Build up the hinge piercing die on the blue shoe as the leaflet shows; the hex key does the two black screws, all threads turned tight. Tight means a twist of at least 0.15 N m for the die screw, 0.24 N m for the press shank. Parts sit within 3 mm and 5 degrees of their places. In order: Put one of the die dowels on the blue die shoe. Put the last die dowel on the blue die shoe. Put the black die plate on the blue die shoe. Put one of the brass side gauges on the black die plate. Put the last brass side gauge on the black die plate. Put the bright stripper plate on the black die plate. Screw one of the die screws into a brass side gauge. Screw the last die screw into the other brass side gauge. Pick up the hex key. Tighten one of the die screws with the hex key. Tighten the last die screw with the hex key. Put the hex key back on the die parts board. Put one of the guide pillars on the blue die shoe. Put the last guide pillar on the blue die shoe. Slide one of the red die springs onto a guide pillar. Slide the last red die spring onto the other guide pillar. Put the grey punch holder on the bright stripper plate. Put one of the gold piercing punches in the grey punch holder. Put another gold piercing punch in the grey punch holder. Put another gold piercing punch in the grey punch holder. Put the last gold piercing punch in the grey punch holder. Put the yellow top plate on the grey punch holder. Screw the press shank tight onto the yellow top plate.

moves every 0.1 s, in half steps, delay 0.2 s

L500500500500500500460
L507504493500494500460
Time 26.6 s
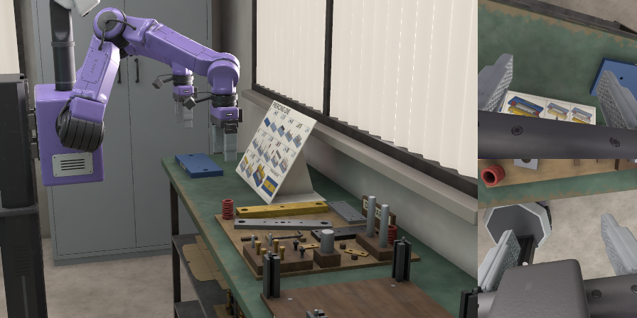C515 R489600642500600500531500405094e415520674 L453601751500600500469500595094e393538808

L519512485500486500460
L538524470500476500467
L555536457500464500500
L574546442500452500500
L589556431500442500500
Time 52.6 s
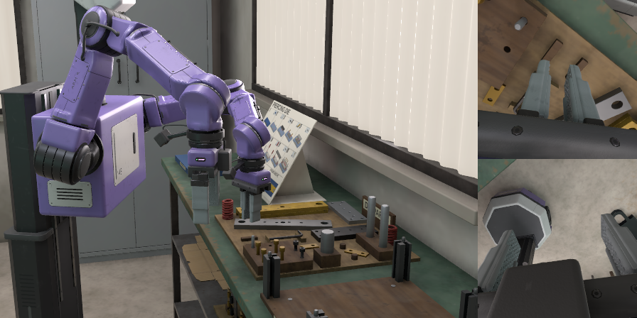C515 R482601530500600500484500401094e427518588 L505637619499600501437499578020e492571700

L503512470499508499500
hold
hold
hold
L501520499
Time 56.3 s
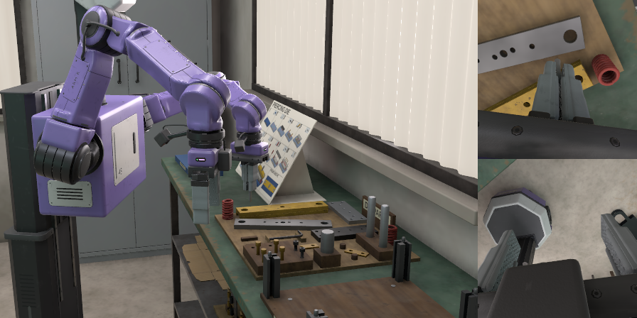C515 R482601530500600500485500401094e427518587 L505629665501600498411502546007e478569742

L474504666504456502500
L471506666504456502500
L467510664501456501500
L464512664501458501500
L461514664501458501500
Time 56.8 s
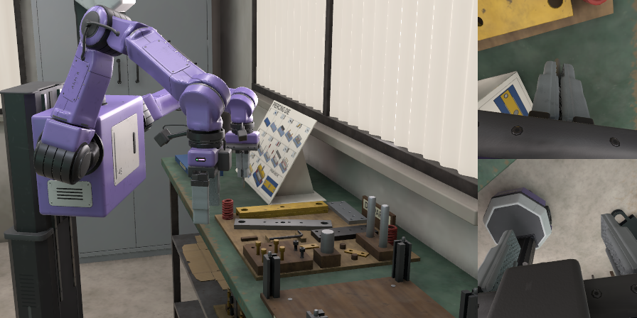C515 R482600530500600500485500401094e427518587 L501630698501600499401501517007e452577764

L458514664503456503500e356568521
L454514662503456503500
L450514664503456503500
L447514663504458502500
L443514662503458500500
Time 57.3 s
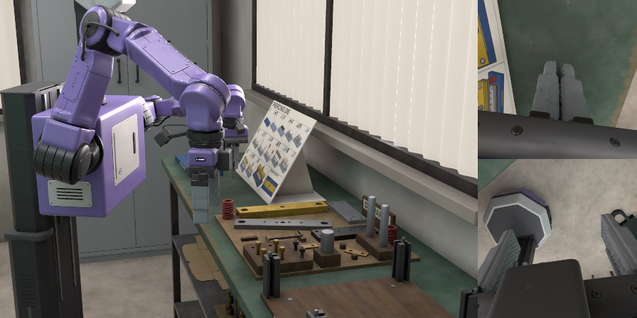C515 R482600530500600500484500401094e427518587 L493632731501600499401501487007e423592772

L438514660501458501500
L437514659501458501500
L434514659501458501500
L433514657503458503500
L430514657501458501500
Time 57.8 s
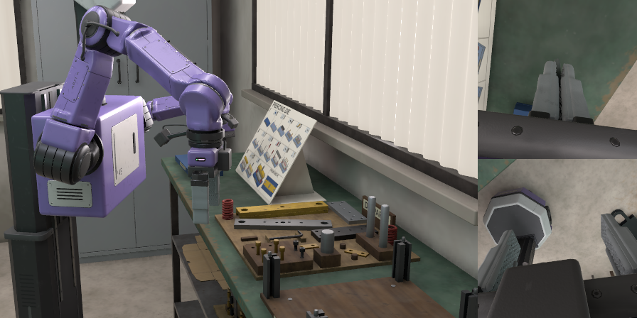C515 R482600530500600500485500401094e427518588 L481635762501600499409501459007e400598768

L429514653501458501500
L432512647503460500500
L440510632503464500500
L449510613501470501500
L463516581501478501500
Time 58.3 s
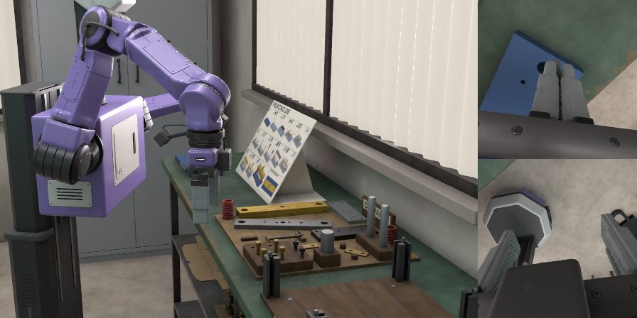C515 R482600530500600500485500401094e427518588 L468638793501600499424500435007e390598764

L475522553501486501500
L488520528
L494512514
hold
hold
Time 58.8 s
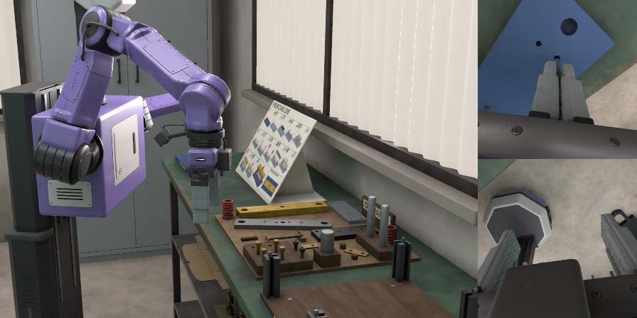C515 R482600530500600500485500401094e427518588 L462641806501600500433500426007e390598764

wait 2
L499504499
L499508499
L497512497501500501500
L499514499
L499514499
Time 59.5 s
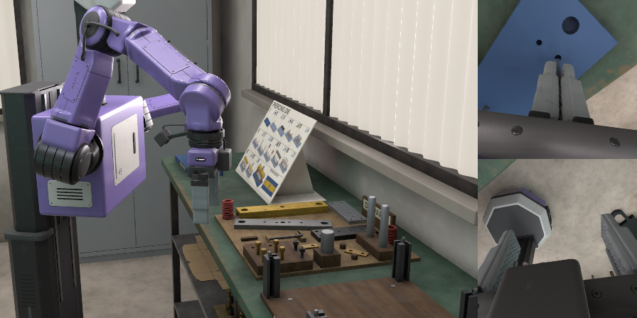C515 R482600530500600500485500401094e427518588 L461642807501600500433500426007e390598764

L500514500
L500512500
L500512500
L500514500
L500514500
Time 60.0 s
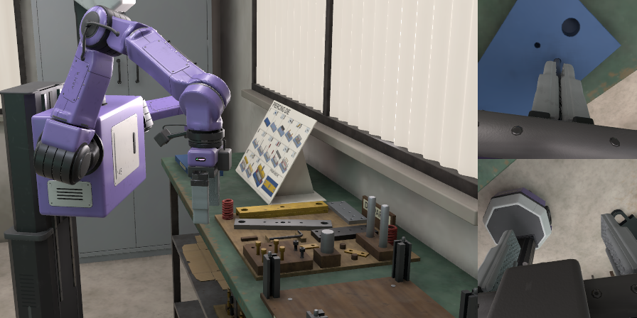C515 R482600530500600500485500401094e427518588 L461645806500600501433500426007e389599764

L500514500
L500512500
L500512500
L500512500
L500512500
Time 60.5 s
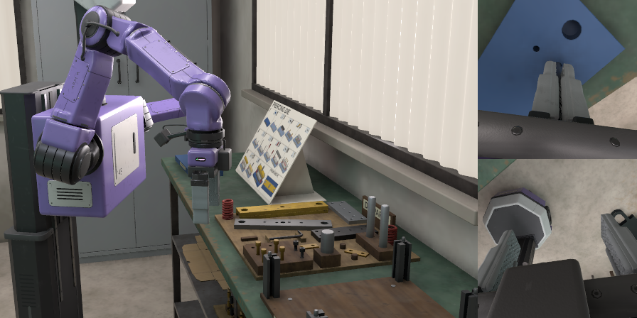C515 R482600530500600500485500401094e427518588 L461648806500600501433500426007e390600763

hold
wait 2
L501502501500500500500
L500502500
hold
hold
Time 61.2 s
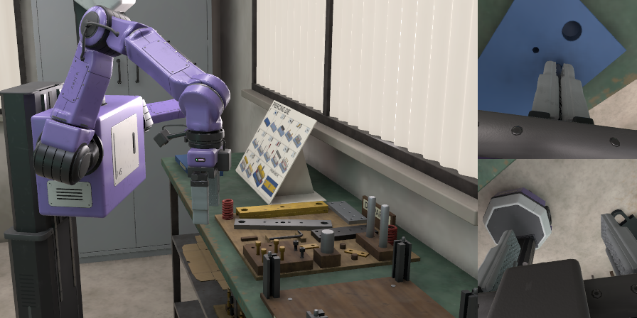C515 R482601530500600500485500401094e427518588 L461648806500600501433501426007e390601763

hold
hold
L499502501499500501513
hold
L500500500
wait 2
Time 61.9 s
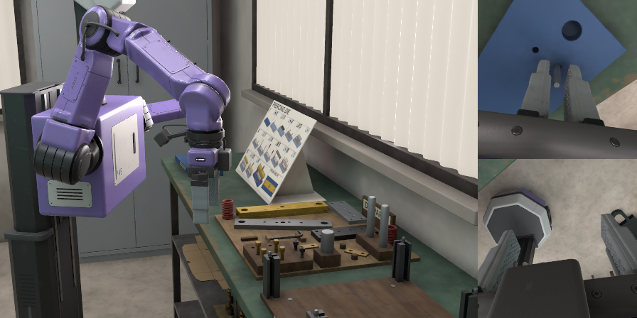C515 R482600530500600500484500401094e427518588 L461649806500600501433500426020e389601763

hold
L500498500
L500482500
L500460500
L502444493
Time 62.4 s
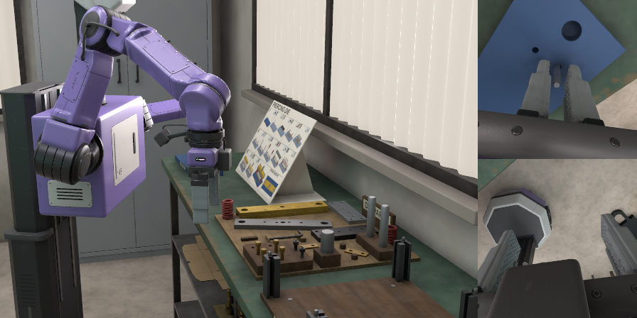C515 R482600530500600500485500401094e427518588 L461648806500600501433500426020e390601763

L506442483
L514454462500510500500
L524470440500524500540
L536484412499538501540
L546490387499546501532
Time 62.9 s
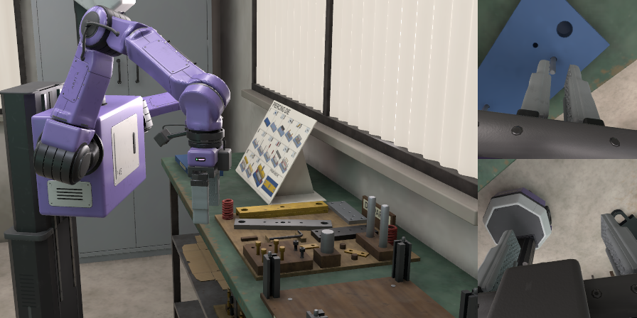C515 R482600530500600500485500401094e427518588 L462639803500600501431500427021e389597764

L553490366499552501500
L558490354499554501500
L563490350497556500500
L565490350497558500500
L571490350497558500500
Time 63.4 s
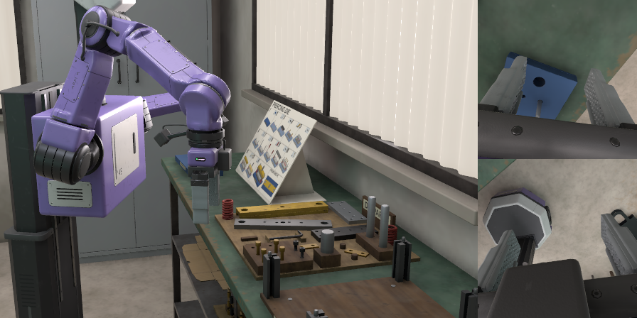C515 R482600530500600500484500401094e427518588 L472636779499600501411500454066e390595765

L575490352497556500500
L581490355500556500500
L582490359500554500500
L580490369499552499500
L577492380497548500500
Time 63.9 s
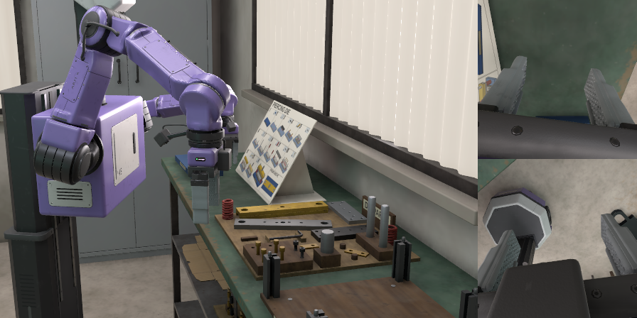C515 R482600530500600500485500401094e427518588 L487634750499600501400499491066e405593770

L577492388497544500500
L581494390499544499500
L588496386499546499500
L595498379499548499500
L605502375499550499500
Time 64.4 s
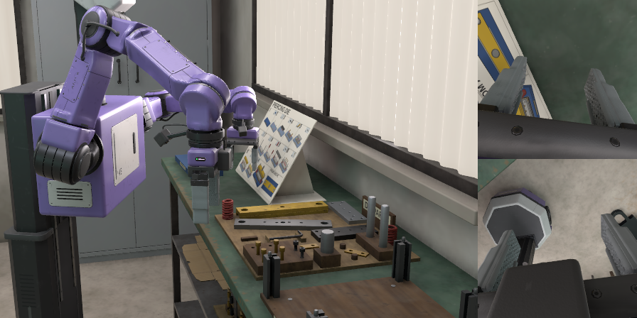C515 R482600530500600500485500401094e427518588 L503633726499600501403498524066e431587771

L610506374499550499500
L612510377499550499500
L614514379499550499500
L617520382499550499500
L619524384499550499500
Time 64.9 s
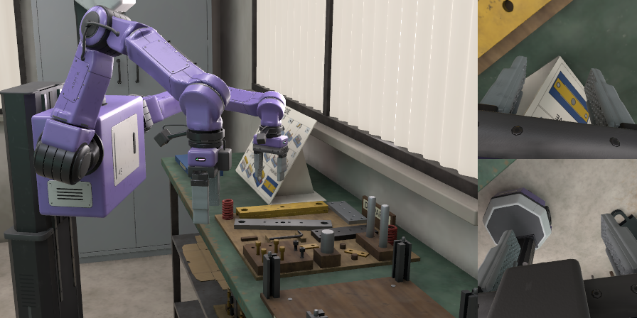C515 R482600530500600500485500401094e427518588 L524634702498600501417498556066e460578760

L621528386497548497500
L622530387497548497500e589516363
L619528393497546497500
L614528397497544497500
L600524411500538497500
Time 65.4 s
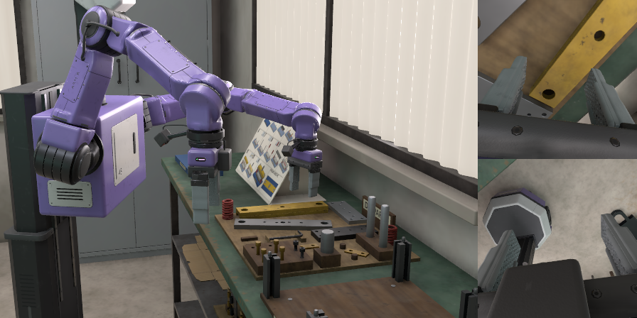C515 R482600530500600500484500401094e427518588 L547639679498600501441498580066e483575735

L585520424500532497500
L563514444500524497500
L545510461499516496500
L526506478499510496500
L516502491
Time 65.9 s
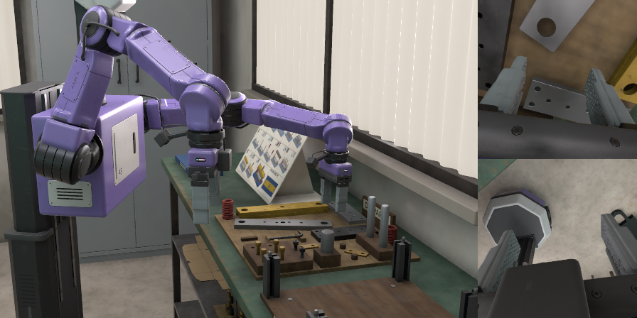C515 R482601530500600500485500401094e427518588 L565644663498600501461498592066e493580705

hold
hold
hold
hold
B500500497
B500500484
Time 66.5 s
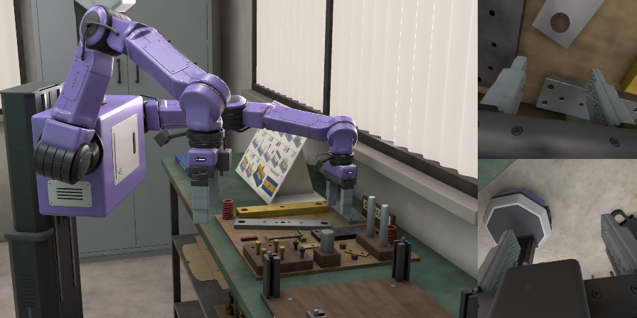C515 R482600530500600500485500401094e427518588 L567644661499600501464499593066e493582699

B500500467
R497500497 L499498496 B500500456
L499498493 B500500459
R497500497 B500500474
L500500503
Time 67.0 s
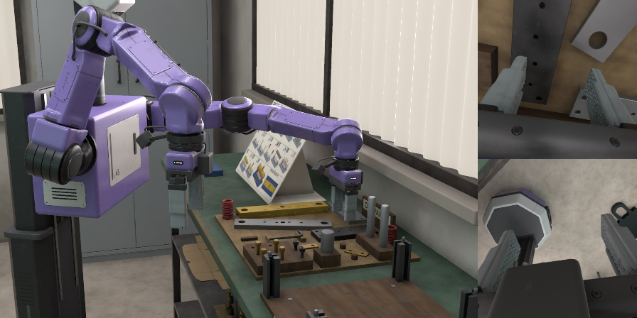C515 R471601522500600500476500403094e423518585 L568644645499600501473499596066e497582691

R503498506 L502502509
L501502507
hold
hold
hold
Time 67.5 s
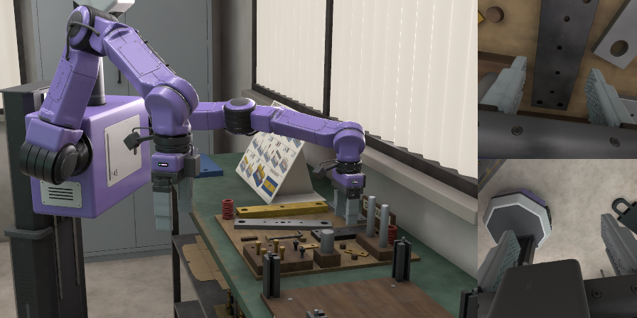C515 R468600521500600500473500404094e421518584 L569644640500600501476499597066e499582686

hold
hold
L500502500
L500508500
L500512500
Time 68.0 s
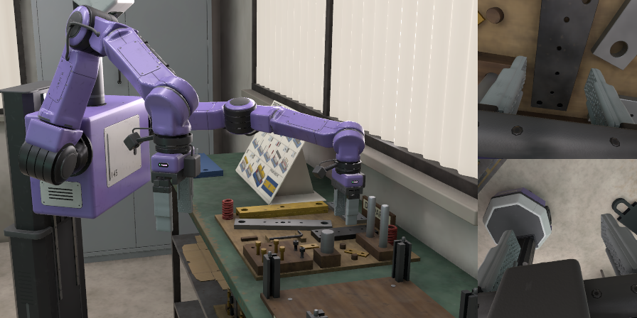C515 R468600520500600500473500404094e421518584 L568644640500600501476499597066e499582687

L499514501
L500514503
L500514503
L500516500
L500516500
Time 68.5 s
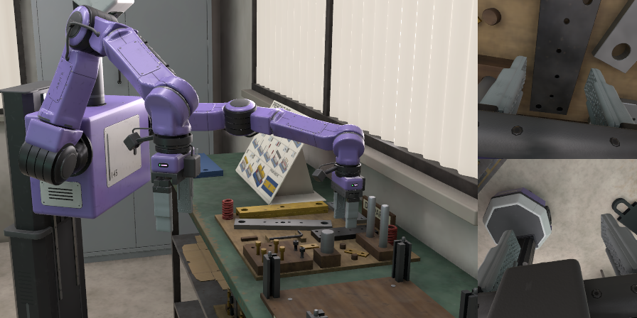C515 R468600520500600500473500404094e421518584 L568646640500600501476499597066e499583687

L500516500
L500516500499498499500
L500514500
L499514501
L500514503
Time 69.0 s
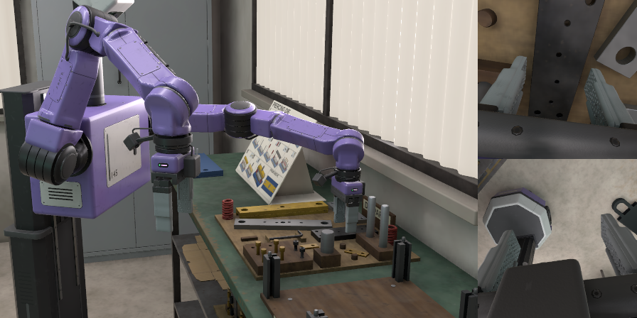C515 R468601520500600500473500404094e421518584 L568650640500600500475500597066e499585687

L500516503
L501516501
L500516500
L500514500
L500514500
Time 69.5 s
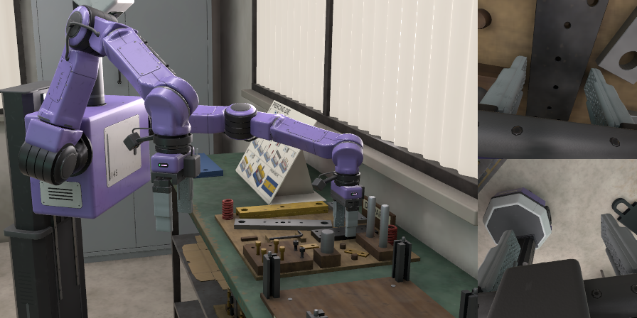C515 R468600520500600500473500404094e421518584 L568653640500600500475500597066e500586687

L500510500
hold
hold
L500500500500500500460
L500500500500500500460
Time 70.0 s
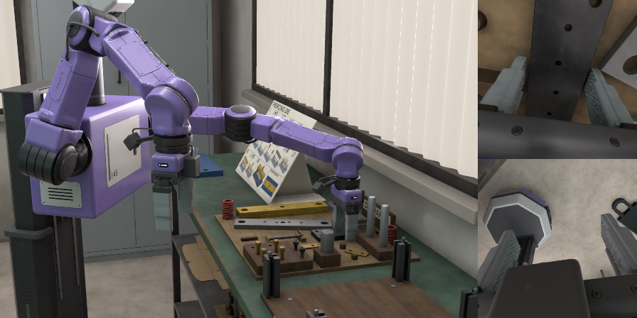C515 R468600520500600500473500404094e421518584 L568655640500600500475500597066e499587687

L500500500500500500460
L500500500500500500490
L500500500500500500490
L500500500500500500490
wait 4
L499476501
L494452505
L482426519500496500500
L466408537500488500500
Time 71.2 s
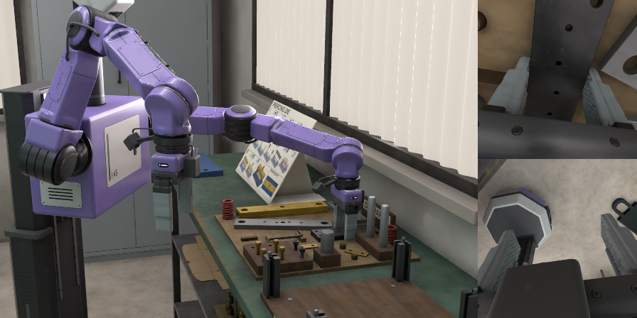C515 R468601520500600500473500404094e421518584 L568655640500600500475500597058e499587687

L442400561499480499500
L423402582499474501500
L408406598499472501500
L401410605499470501500
L397410609499468501500
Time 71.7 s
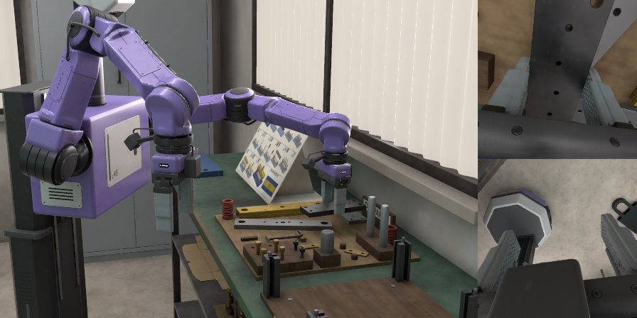C515 R468601520500600500473500404094e421518584 L560638650501600500465500594058e499577705

L395408608500466500500
L395412610500466503500e421484627
L395416613501466501500
L398428619500464503500
L397438625500462500500
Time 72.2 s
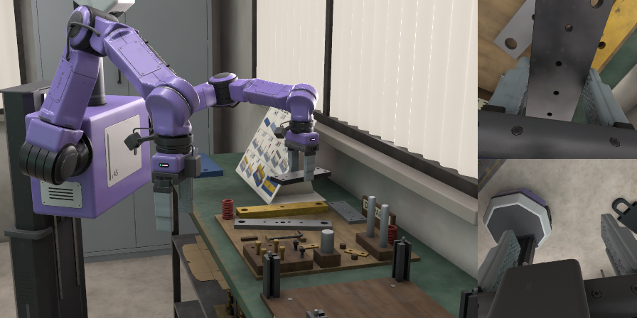C515 R468601520500600500473500404094e421518584 L540622672501600500445500584058e487569734

L399452629499462501500
L400466633500460500500
L403482636499460501500
L405498639500460503500
L411512639500460503500
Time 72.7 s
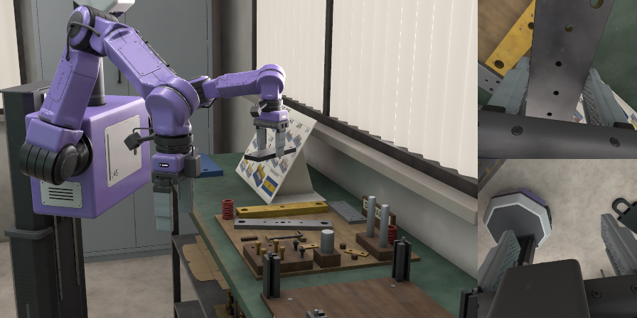C515 R468600520500600500473500404094e421518584 L520613698501600500425501567058e466574756

L415522641501458501500e367594536
L421530641500458500500e362580521
L424534644500458500500e351554512
L428536649501458501500e357534501
L433536652501458501500e366512493
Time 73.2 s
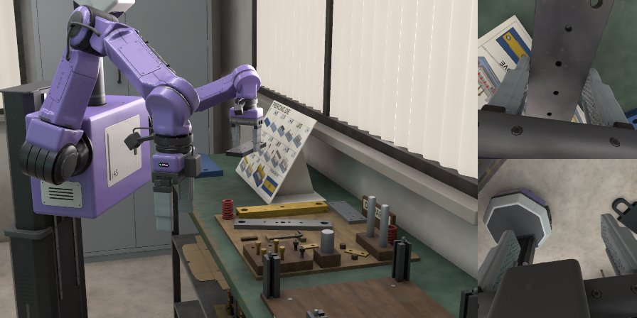C515 R468600521500600500473500404094e421518584 L503617727501600499410501543058e439593767

L437536653501458501500e379504487
L443536656501458501500e397504483
L447536658501458501500
L451536659503458500500
L455536661503458500500
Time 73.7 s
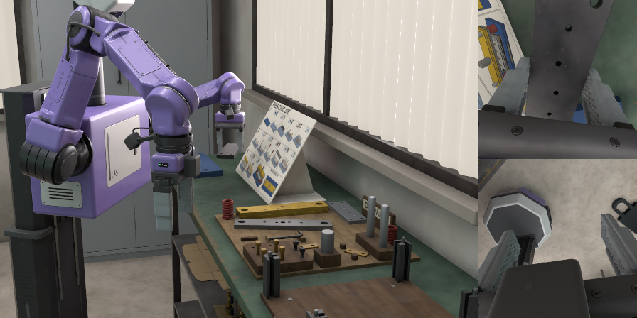C515 R468600521500600500473500404094e421518584 L490626757500600499401500516058e413598766

L457536660503458500500
L460536657501460501500
L464534650501462501500
L469528632503466500500e515510502
L474522611503472500500e520510504
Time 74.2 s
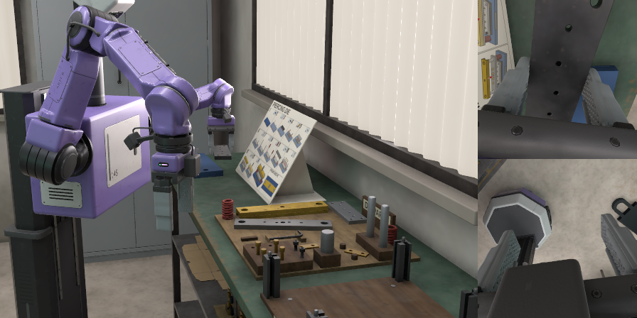C515 R468600521500600500473500404094e421518584 L482635789500600499401500488058e405600763

L480514581501478499500e515508502
L484506556501486499500
L490498531501492499500
hold
hold
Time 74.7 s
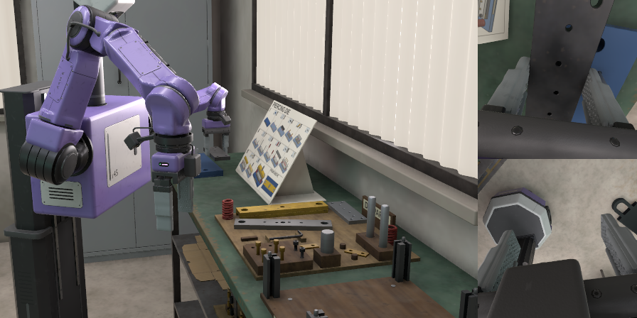C515 R468600521500600500473500404094e421518584 L478641808500600499404500471058e408602764

hold
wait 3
L499488496
hold
hold
hold
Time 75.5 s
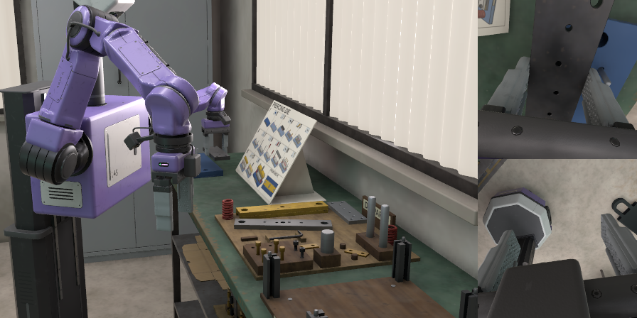C515 R468600521500600500473500404094e421518584 L477641809500600500405500470058e408601764

L500490497
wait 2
L491482505
L482474513
L465472527
L450478540501498501500
L436484554
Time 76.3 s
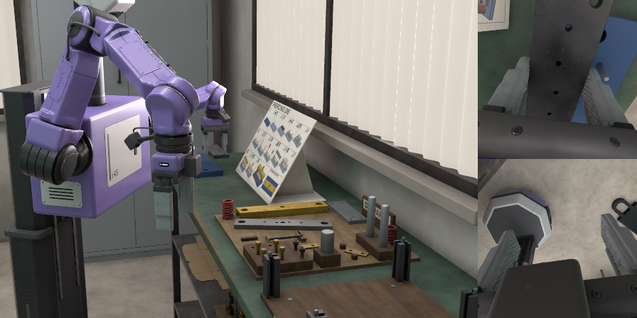C515 R468600521500600500473500404094e421518584 L476639810500600500405500470058e408601764

L428486561
L431488558
L440492550
L458502534
L474512519
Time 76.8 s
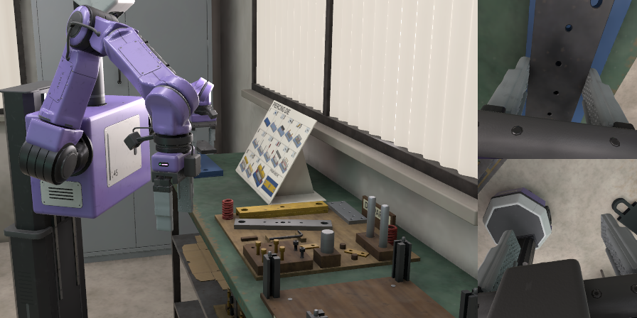C515 R468600521500600500473500404094e421518584 L464637822500600500405500469058e405597764

L488512508
hold
L499496499
hold
hold
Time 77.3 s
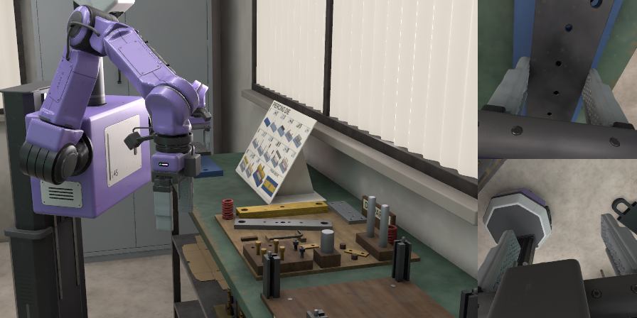C515 R468600521500600500473500404094e421518584 L459641826500600500405500469058e404598763

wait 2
L500496497
L500500497501500499500
L500504497
L499504496
L497506497
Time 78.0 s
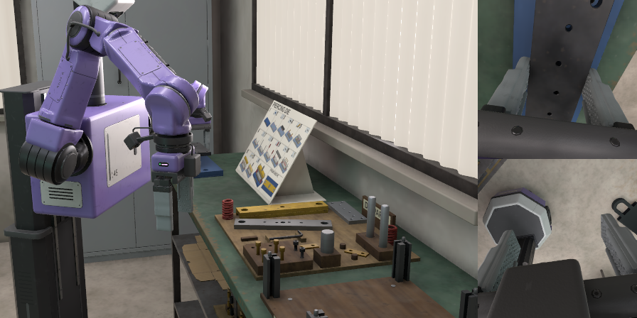C515 R468600521500600500473500404094e421518584 L460641825500600500405500469058e404598763

L497506497
L499506499
L500504497
L500504497
L499504496
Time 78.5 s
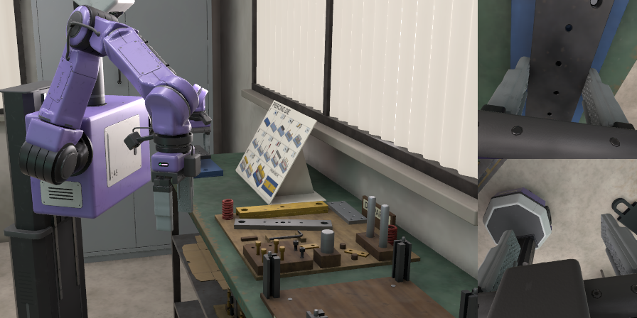C515 R468600521500600500473500404094e421518584 L459644825500600501405500469058e404600763

L499506496
L499506499
L499506499
L499504499
L500504497
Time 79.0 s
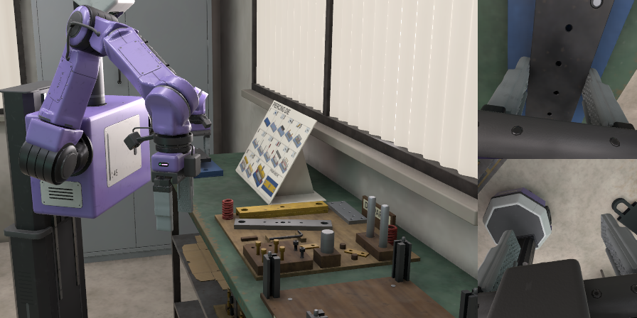C515 R468600521500600500473500404094e421518584 L459647825500600501405500469058e404601762

L500504497
L500504497
L500506497
L500506497
L499506496
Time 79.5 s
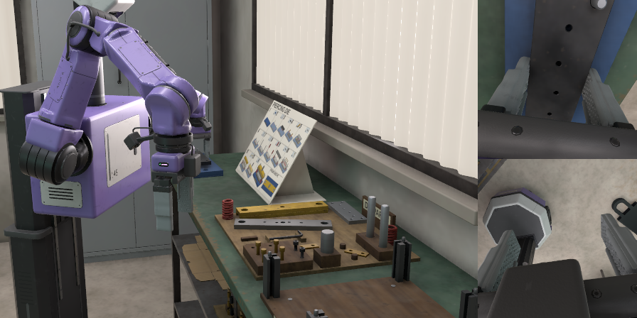C515 R468600521500600500473500404094e421518584 L460650825500600501405500469058e404603762

L499504496
L497504497
L499502499
hold
hold
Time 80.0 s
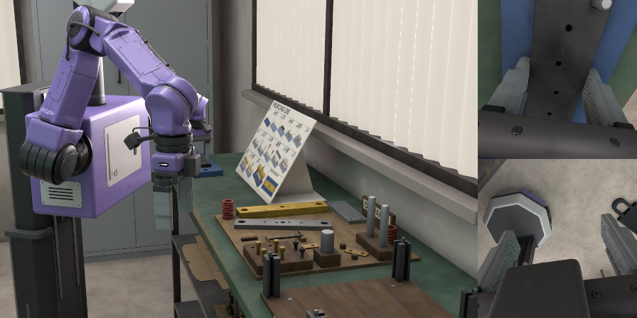C515 R468600521500600500473500404094e421518584 L460652825500600501405500469058e404604762

L500494500500500500500
hold
hold
hold
L499492499
hold
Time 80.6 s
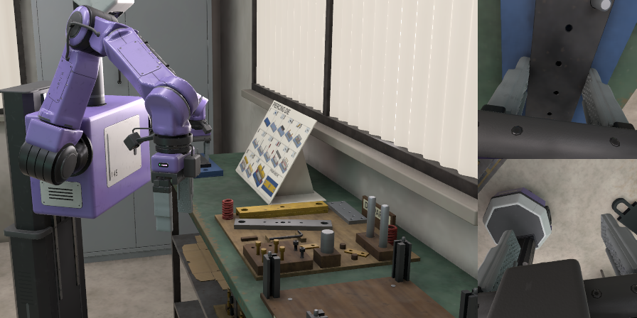C515 R468600521500600500473500404094e421518584 L460652825500600501405500469058e404604762

hold
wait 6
L500500497500500500512
L500504497
L499510499
L500510500
